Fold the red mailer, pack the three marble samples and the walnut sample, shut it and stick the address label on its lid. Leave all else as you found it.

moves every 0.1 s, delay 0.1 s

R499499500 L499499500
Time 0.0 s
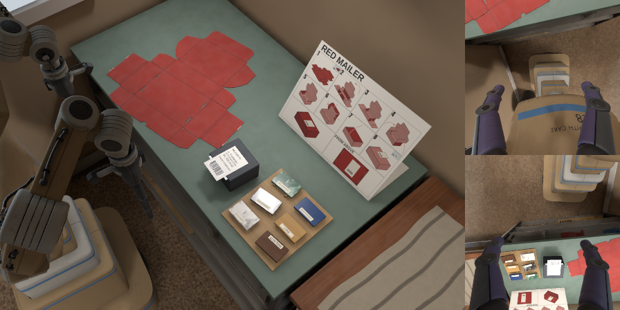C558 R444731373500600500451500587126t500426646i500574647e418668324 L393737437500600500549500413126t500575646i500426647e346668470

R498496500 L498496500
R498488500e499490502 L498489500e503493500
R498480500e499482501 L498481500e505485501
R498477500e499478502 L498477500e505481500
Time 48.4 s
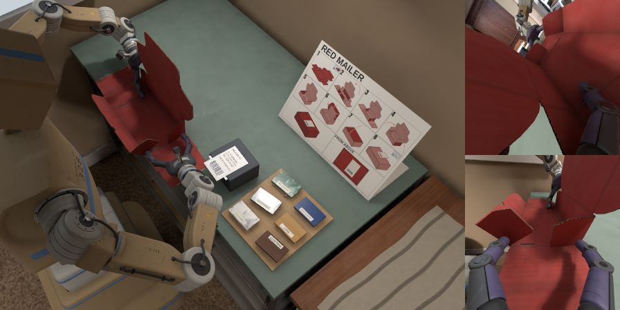C558 R447797447450527582585500552113t500435646i500564646e475765334 L432790506549532419432573488076t500569645i500477648e353735527

hold
Ri500499500
Rt500494500i500505500
Rt500483495i500518495
Rt500476489i500529487
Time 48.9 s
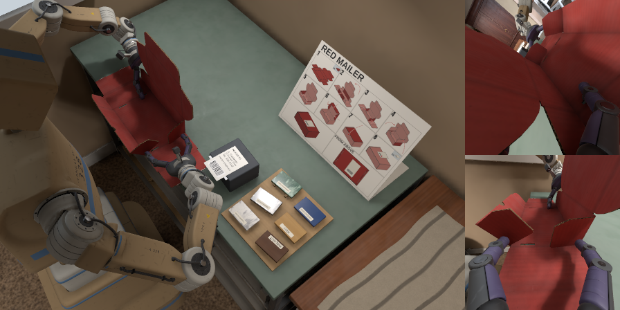C558 R447797446450527582585500552115t500434646i500565647e475764334 L432790506549532419432573488076t500569645i500477648e353735527

Rt500470481i500532482
hold
hold
hold
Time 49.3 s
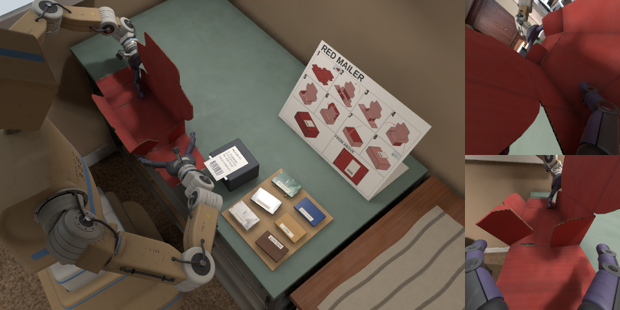C558 R447797447450527582585500552126t500402630i500598632e475764334 L432790506549532419432573488076t500569645i500477648e353735527

hold
hold
R497505508504496494500
R494511515508493488500
R491510518506495490500
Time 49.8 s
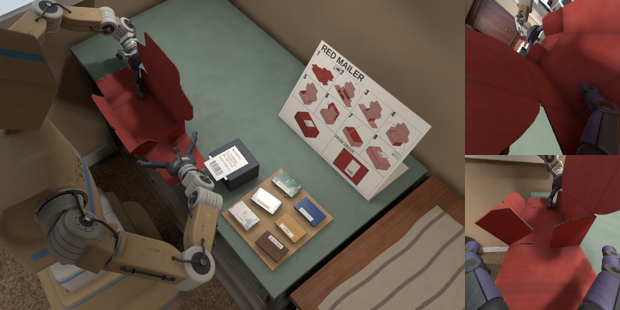C558 R447798448449527581584496554126t500399627i500601630e475765336 L432790506549532419432573488076t500569645i500477648e353735527

R489506519503498494500
R489502517
R490500514500500499500
R494499508
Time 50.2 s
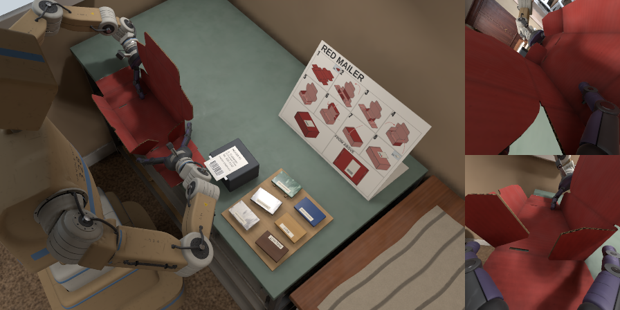C558 R443801457447527580580484558126t500399627i500601630e473767346 L432790506549532419432573488076t500569645i500477648e353735527

R497499502
Ri500502499
hold
Rt500506505i500501500
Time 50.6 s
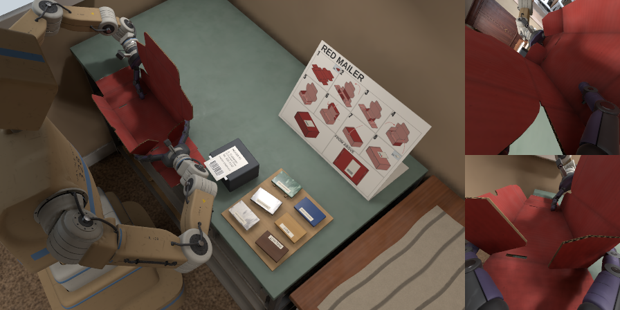C558 R441801458447528580580484558126t500399627i500603628e473767347 L432790506549532419432573488076t500569645i500477648e353735527

R499498500499501501500t500512510i500499501
R499496501498501503500
R499495501498501504500t500506505
R499493501498501504500t500509505i500485511
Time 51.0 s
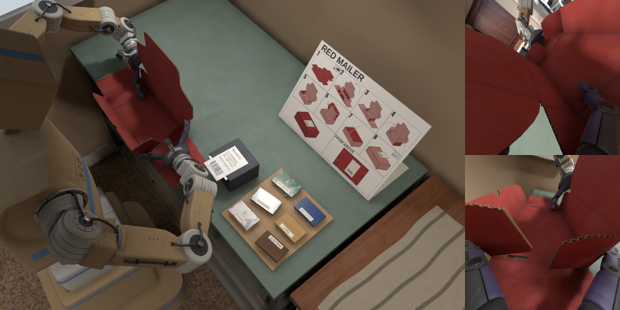C558 R441801458447528580581487558126t500407634i500603629e473767347 L432790506549532419432573488076t500569645i500477648e353735527

R499493500498501504500t500520509i500468518
R500494500499502505500t500530511i500453520
R500495500499502505500t500526509 L497508501t500500502
R499495501498501505500t500535511i500452511 Lt500495504
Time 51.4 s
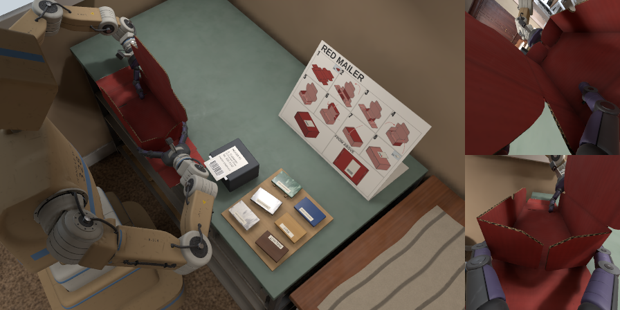C558 R442799457448526581583493556126t500417639i500587639e473767346 L432790506549532419432573488076t500569645i500477648e353734527

R500496500498500505500t500536511 Lt500491505
R501496500499500505500t500537511i500456510 Lt500498503
R502497500499501504500t500535510 Lt500509499
R501498500498502504500 Lt500524492
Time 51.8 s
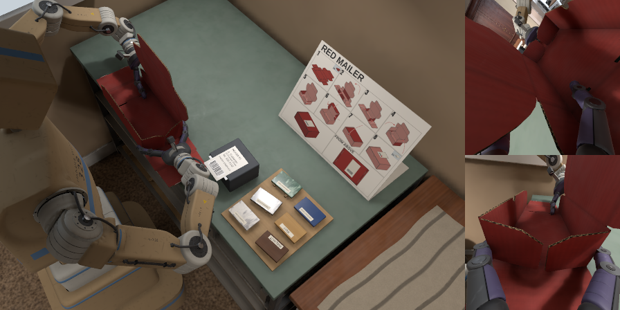C558 R442797458446524581583497556126t500418640i500585639e473767346 L431791507548533419432573489062t500555651i500477648e353735527

Lt500530489
Lt500529489
Lt500529488
R501500500t500536509i500457510 L498506499500499500500t500529488
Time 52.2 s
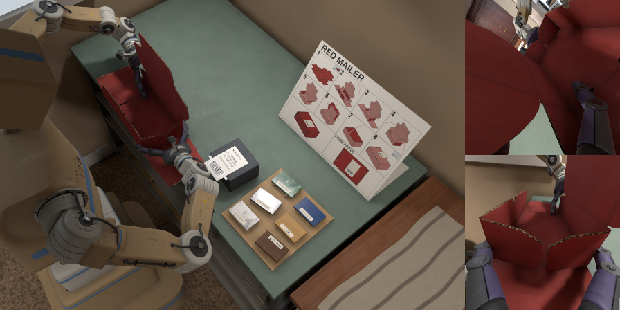C558 R442797458446524581583499556126t500418640i500585639e473767346 L432790507549532419433574489067t500560650i500477648e353734527

L497506499t500529487
Lt500529487
L496506500501499499500
Rt500536510i500458511 L495501508505497494500t500528487
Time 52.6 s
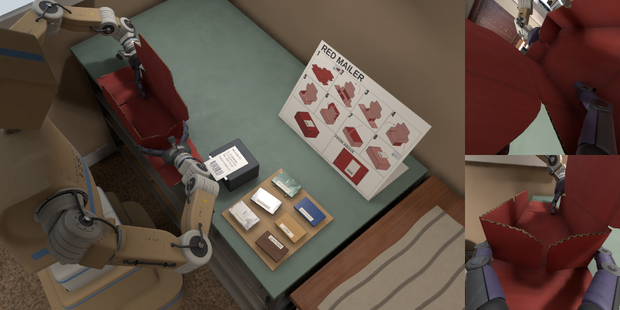C558 R442797458446524580583498556126t500418640i500585638e473767346 L432790506550531419434574488069t500563648i500477648e353735527

L495497517507495490500t500528487
L499498519501494500500
L504501516492493514500t500519492
L503501521486489524500t500508498
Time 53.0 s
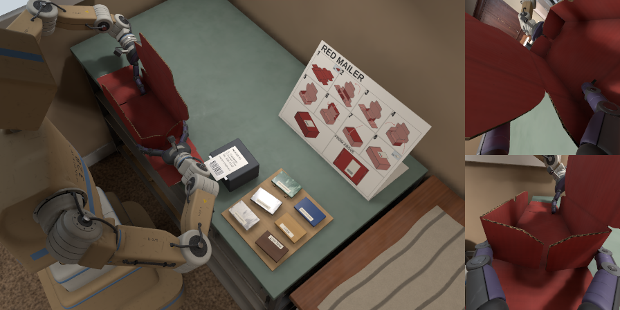C558 R442797458446524580583499556126t500418641i500585638e473767347 L432788512556530423437576484082t500575642i500477648e349735528

Ri500459511 L497497529484485528500t500496504
L494481529482486527500t500488508e510489500
L494465525481489523500t500490506
L498459521482490520500t500495502
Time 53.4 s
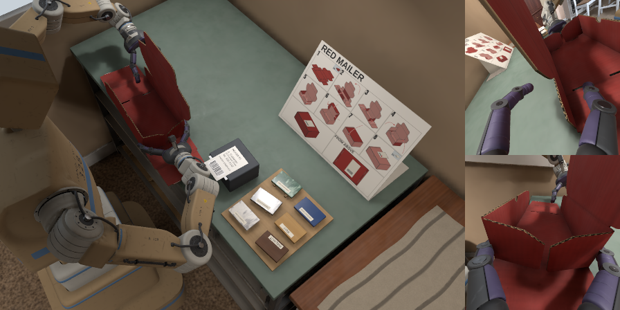C558 R442797458447524581583500555126t500420642i500587637e473767346 L431784524558533426420539455080t500574646i500477648e354733528

R499500497 L503461516484492517500t500497500
R497500495 L508474510488495512500
R496500491 L511488505493496508500
R498499485500500501500 L508497493497498504500t500501499
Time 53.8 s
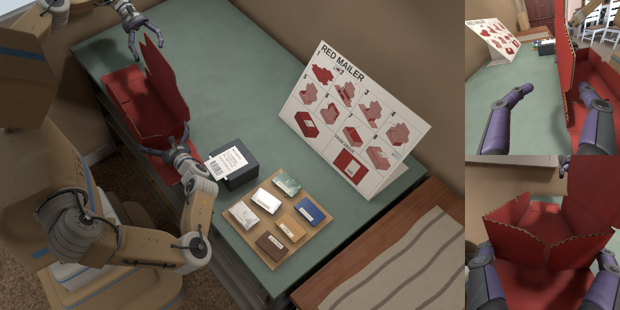C558 R442797457447524581584500555126t500421642i500588636e472767345 L433771532559531425420510441076t500570647i500477648e361727527

R501499479 L500500484499499501500
R508500473500499501500 L484504484499500502500
R514500470 L469511486498500503500
R516500472e507490479 L458520469497501503500
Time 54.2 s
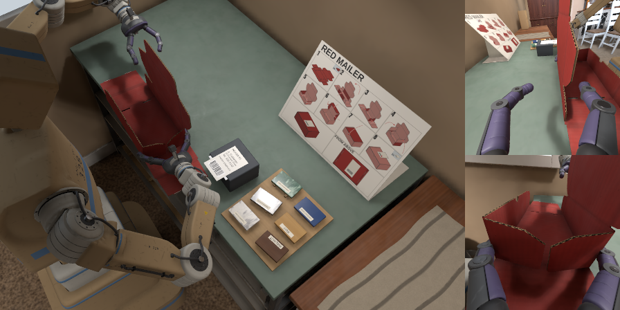C558 R444797448446524581583499555126t500421642i500588636e473767338 L430772527559531425420505440077t500571646i500477648e358726528

R515500476 L450527449498503502500
R514500478 L456522448
R514499480 L482510463
R512500485500499501500 L502501479
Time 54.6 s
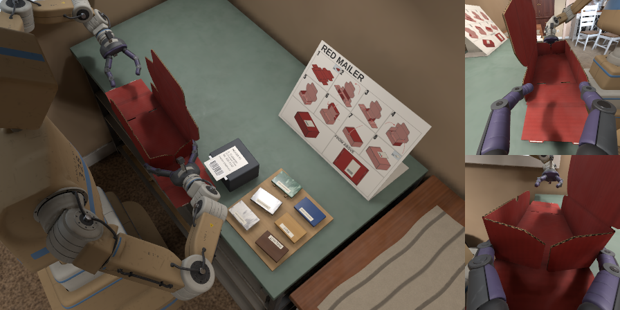C558 R450797438446524581583499556126t500421642i500588636e475763328 L412782509556531423419501441077t500571646i500477648e331734528

R507500492i500455512 L506499490
R502500497
L499499499500500500500
hold
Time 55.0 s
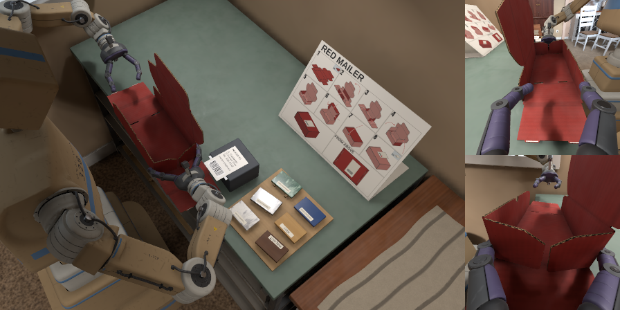C558 R453797435445524580582500557126t500421642i500588636e476762326 L414783505556531423419501441077t500571646i500477648e329735527

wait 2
R500499498 L501498498 B499500501
R502499497499501500500 L504498499500501500500 B499499503
R503499497499502501500 L507498499500502500500 B498499507
R505500497500503501500 L510499499500502500500 B496498510
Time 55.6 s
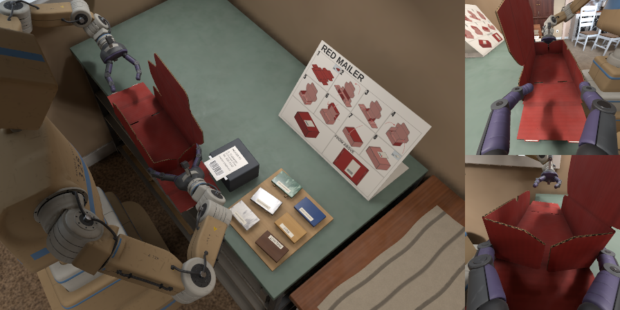C558 R453797435445525580583499557126t500421642i500588636e476762326 L414782505556531423419501442077t500571646i500477648e329735527

R505500496500503500500 L512499499501503500500 B495498512
R507500494500503501500 L515498498501503500500 B495497515
R508499494500504501500 L518499499500503500500 B494497518
R509499494500504501500 L520499499500504500500 B493497519
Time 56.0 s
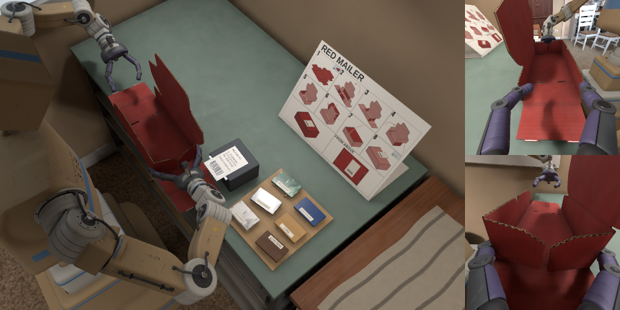C558 R453798435446524580583500556126t500421642i500588636e477762326 L414782505555531423419501442077t500571646i500477648e332735525

R509499494500504501500 L520498499500504500500 B493496520
R510500493500505501500i500454513 L522498499501504500500 B493496522
R511500493500505501500 L523498499501504501500 B492496522
R511499494500505501500 L522498499500504501500 B492496522
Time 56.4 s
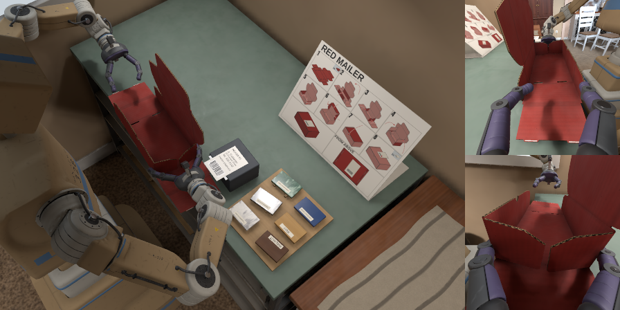C558 R453798435446524580583500556126t500421642i500588636e479761325 L415783505555531423418501442077t500571646i500477648e337734520

R510499493500505501500 L522498499500504500500 B492496523
R509499493500504501500 L521499500501504499500 B492496521
R509499494500504500500 L520499500501504500500 B493496520
R508499494500504501500 L518498499500503500500 B494497518
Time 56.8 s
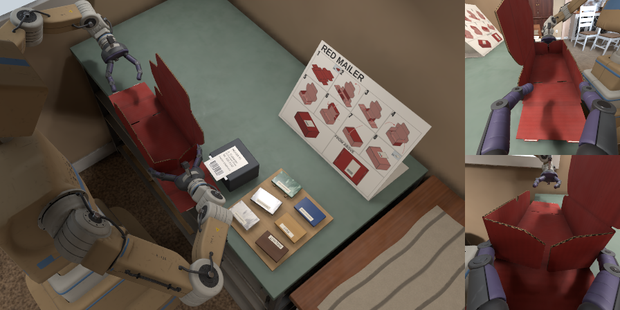C558 R453797435446524580583500556126t500421642i500588636e481761325 L415783506555531423418501442077t500571646i500477648e345732510

R508500495500504501500 L516499499500503500500 B494497516
R506499496 L513499499500503500500 B495497515
R505499496499502501500 L511498498 B496498512
R503499498499502501500 L508499498500501500500 B497499508
